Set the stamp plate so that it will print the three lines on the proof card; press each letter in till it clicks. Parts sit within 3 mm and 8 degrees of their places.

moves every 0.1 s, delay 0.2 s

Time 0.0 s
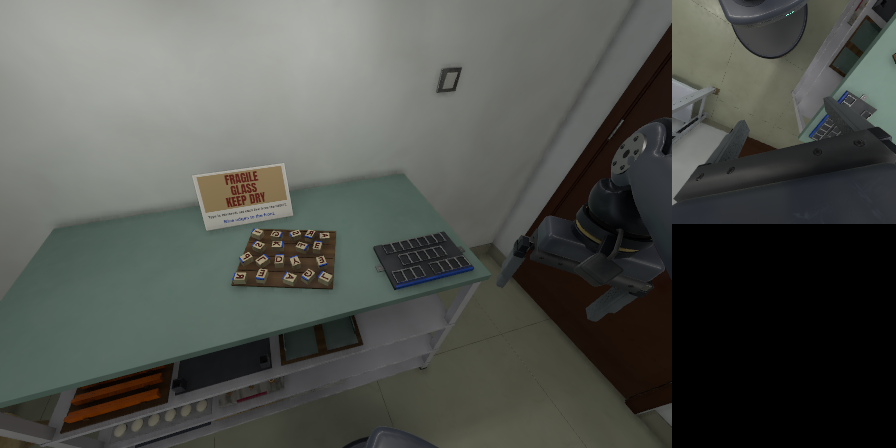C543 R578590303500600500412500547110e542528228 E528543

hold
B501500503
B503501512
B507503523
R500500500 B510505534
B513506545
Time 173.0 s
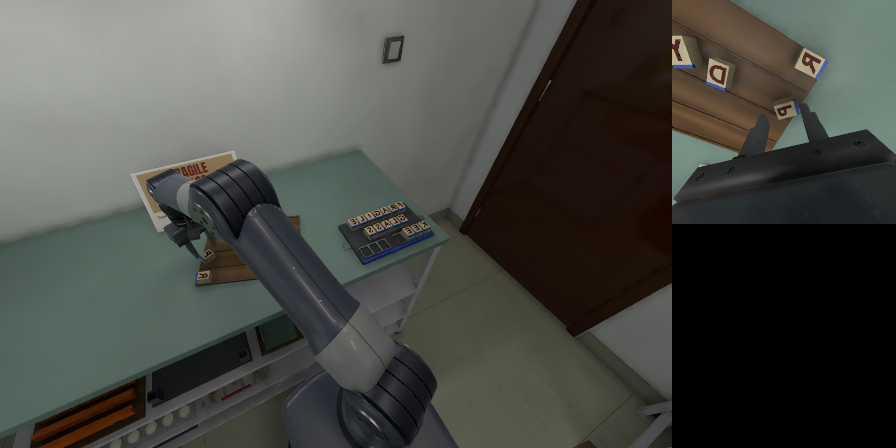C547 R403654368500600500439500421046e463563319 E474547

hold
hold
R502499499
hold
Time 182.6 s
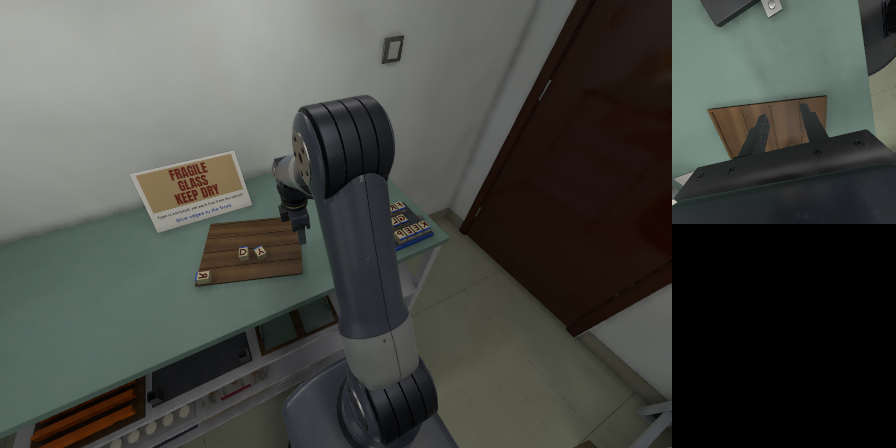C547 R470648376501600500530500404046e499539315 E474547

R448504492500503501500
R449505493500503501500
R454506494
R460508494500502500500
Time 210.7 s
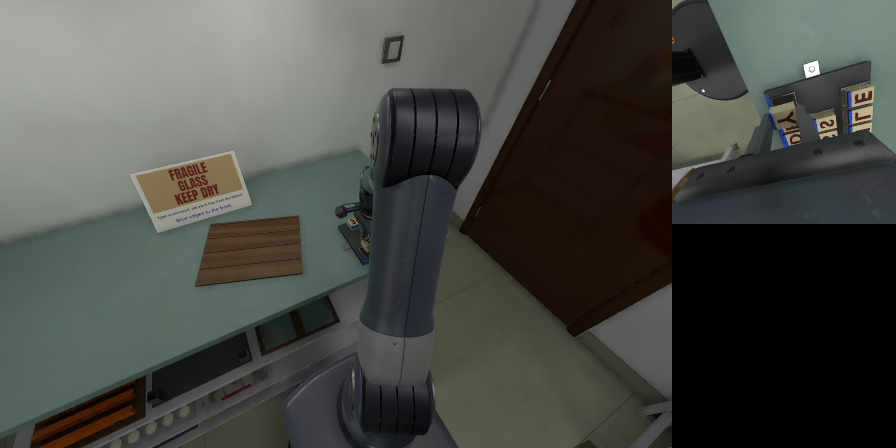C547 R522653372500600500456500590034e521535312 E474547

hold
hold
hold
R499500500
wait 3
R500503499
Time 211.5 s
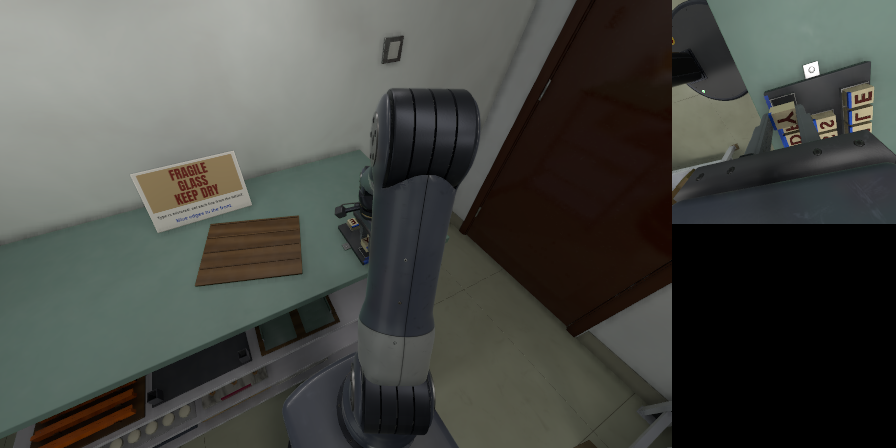C547 R522653372500600500456500590034e521535312 E474547

R500506499501500499500
R499510500
R499512500
R500511500
R501509500
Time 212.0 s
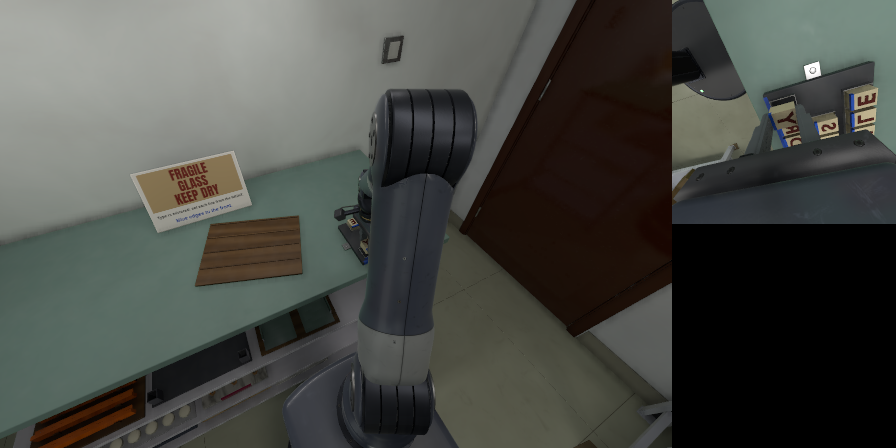C547 R522656372501600501456500590034e520536314 E474547

R501509499
R501510499
R501511499
R501515499
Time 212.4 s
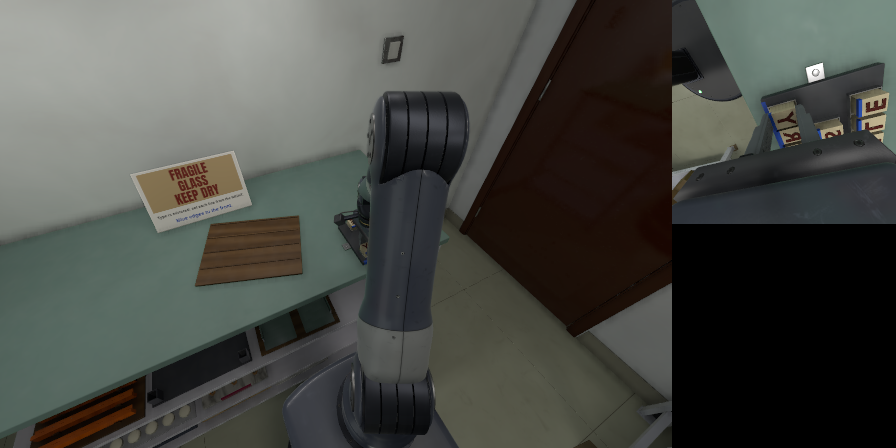C547 R522660372501600501456499590034e520538317 E474547

hold
R501516498
hold
hold
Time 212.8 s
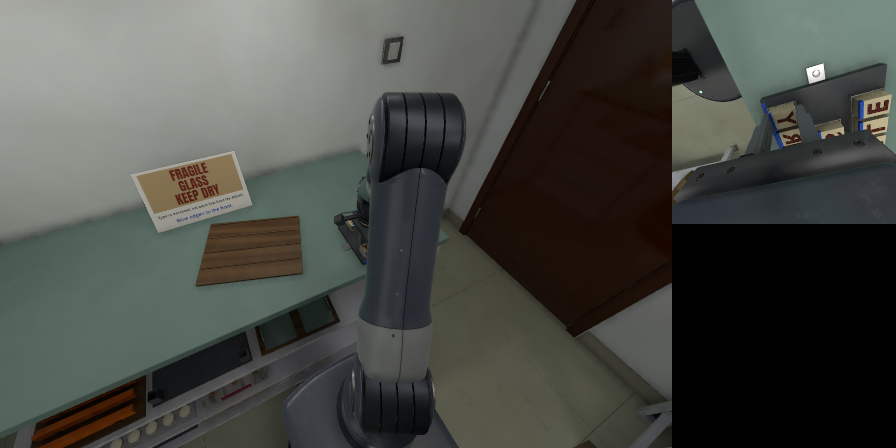C547 R521661373500600500456500590034e521538319 E474547

R501508498
R501502498
R501501498
R501500498500500500512
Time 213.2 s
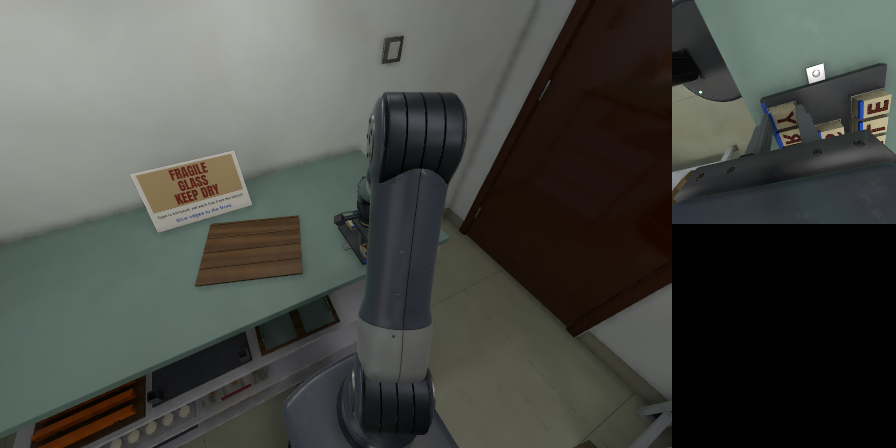C547 R521660372500600500456500590034e520538318 E474547

hold
R501500499501500500500
hold
hold
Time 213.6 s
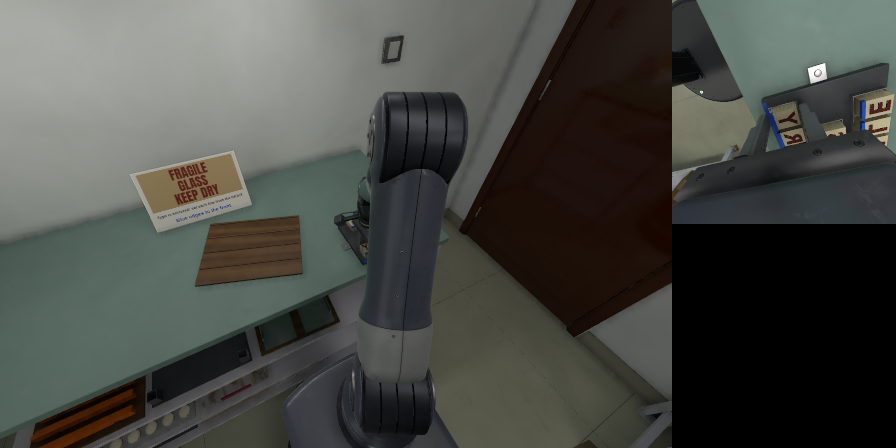C547 R522661372500600500456500590046e520538317 E474547

hold
R500491500
R501480500
R502467503
R505459508
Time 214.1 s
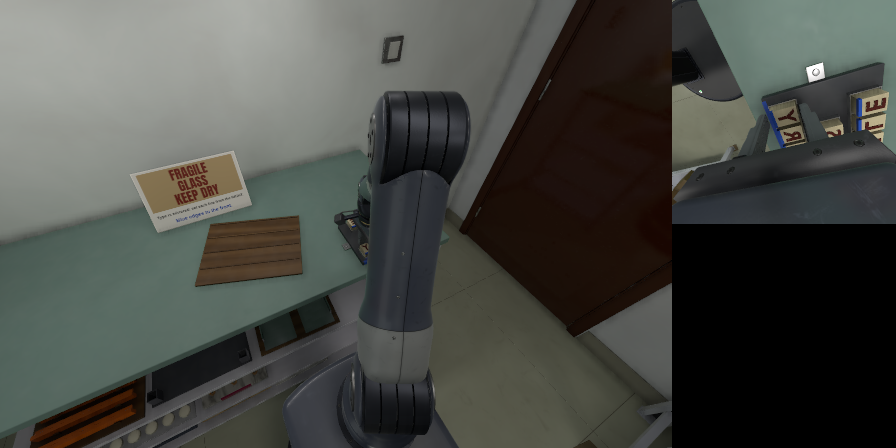C547 R522658372500600501456500590046e520537316 E474547

R508456514
R511457520500500500540
R514460526500500500540
R516463529500500500540
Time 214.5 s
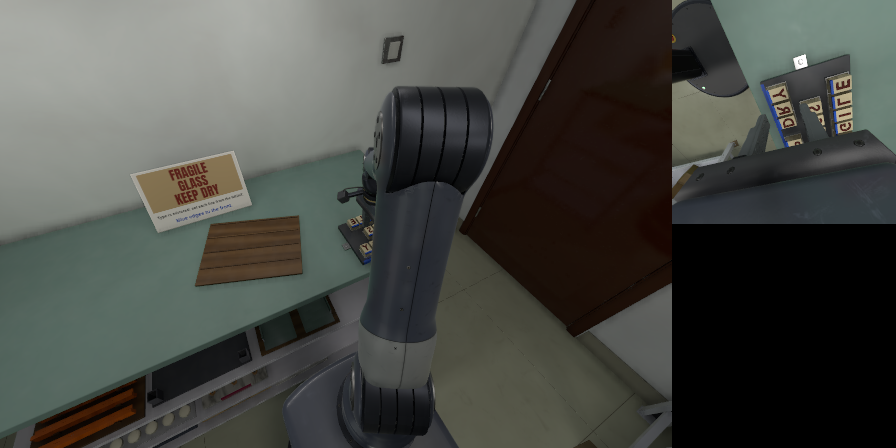C547 R524643375500600501456499590046e521534308 E474547

R515469529499500500540
R513476525499500500540
R510483519500500500533
R507489512
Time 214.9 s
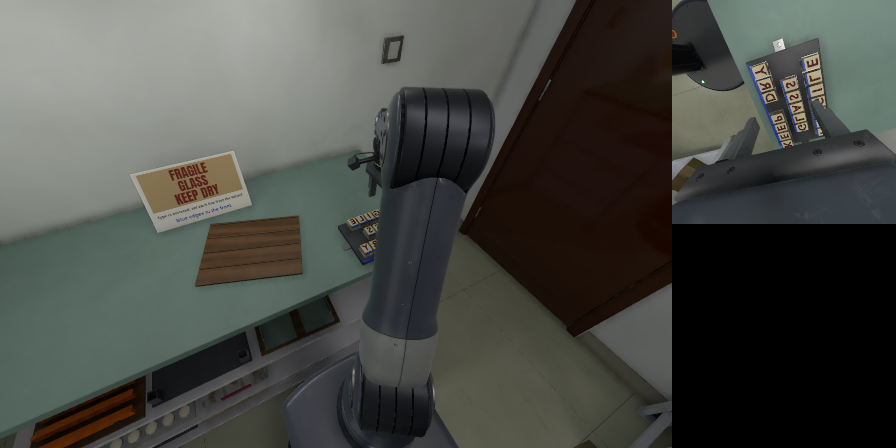C547 R530625389500600500456500590082e523535311 E474547

R504495506
hold
hold
hold
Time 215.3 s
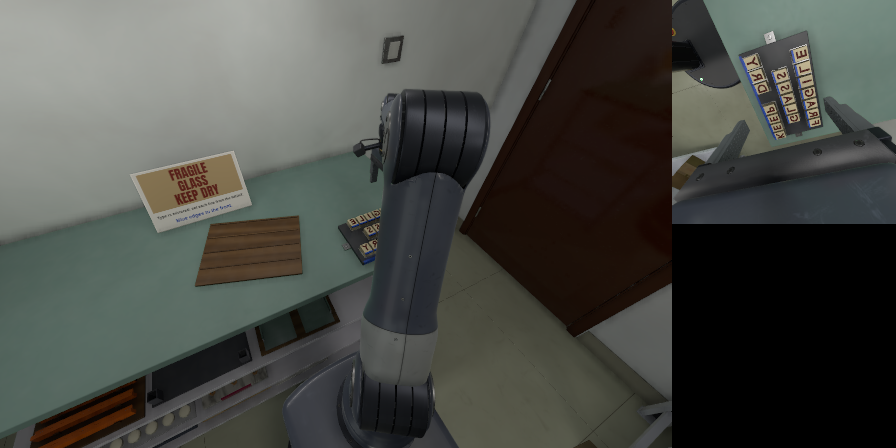C547 R533622393500600500456500590110e524536314 E474547

hold
hold
hold
hold
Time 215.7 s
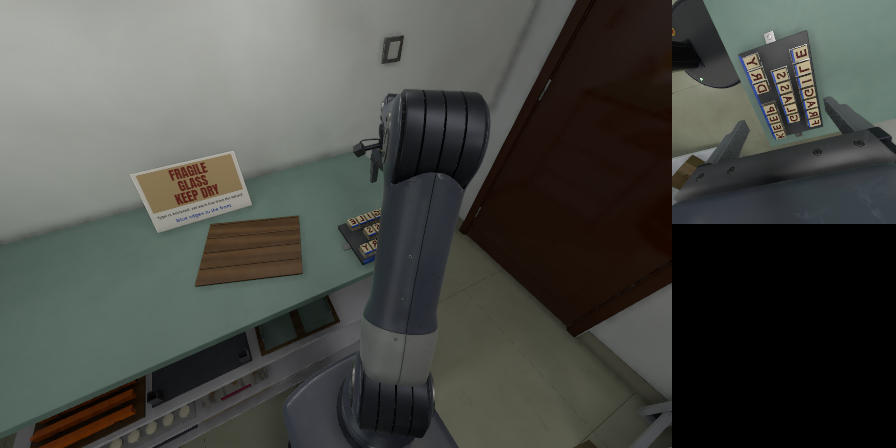C547 R533622393500600500456500590110e524537314 E474547

hold
hold
hold
hold
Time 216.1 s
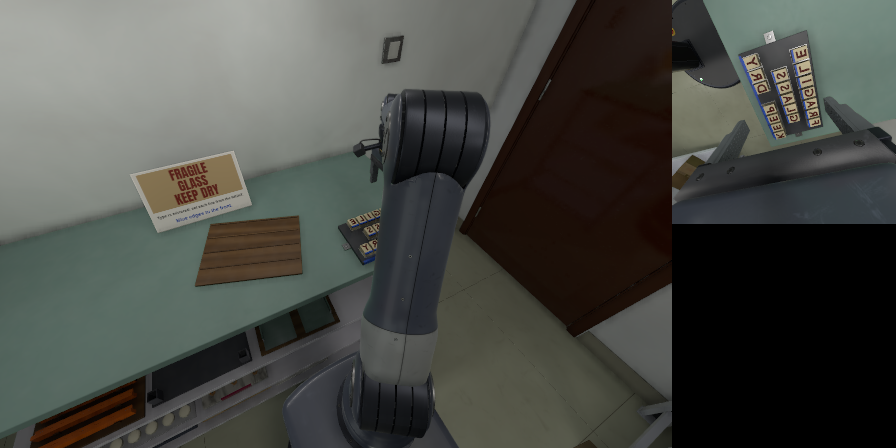C547 R533622393500600500456500590110e524537314 E474547

done
